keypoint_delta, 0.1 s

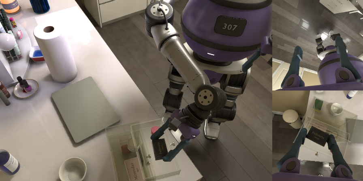R 76 672 306, -59 74 -33, -42 7 91, 63. L 418 578 531, 0 100 0, -96 0 27, 100. Camera 892, 0 79 61, 100 1 0

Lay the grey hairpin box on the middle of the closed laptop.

R488477512495501511505499489 L500500500
